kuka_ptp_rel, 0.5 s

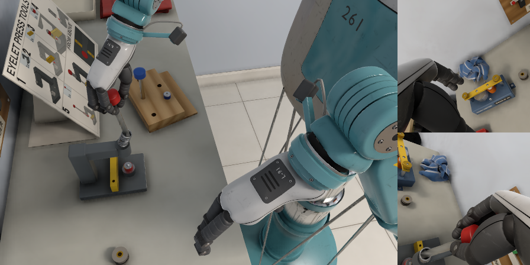R joints 36 45 -42 112 41 -70 23, 473 -211 274, 1 -3 -100, 91 40 0, 4, tips 16 37 123, 23 55 124, 6 57 123. L joints 18 0 -23 133 -8 -113 18, 394 123 336, 1 -1 -100, -100 2 -1, 96, tips 15 12 123, 21 -106 124, 4 -106 125. Torso joints 490. Base. Camera 535 249 761, -29 -54 -79, -90 44 3

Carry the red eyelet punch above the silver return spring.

R: PTP_REL {A1 -0.02, A2 0.07, A3 0.04, A4 0.08, A5 0.04, A6 0.00, A7 0.02}
R: GRIP(0.0)
L: PTP_REL {A1 5.24, A2 10.78, A3 -7.03, A4 -15.82, A5 21.39, A6 27.61, A7 6.21}
